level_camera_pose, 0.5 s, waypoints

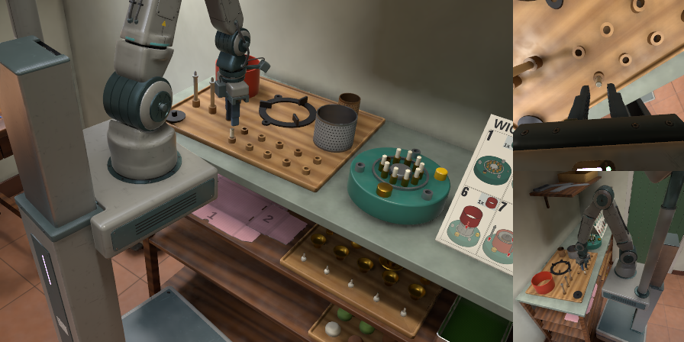R -34 701 1205, 1 100 1, 41 0 -91, 25. Base. Camera 786, 3 59 81, 100 -4 0
R491675551501600501541500409025 B500500500

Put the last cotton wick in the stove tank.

R491684551500600500541500409025
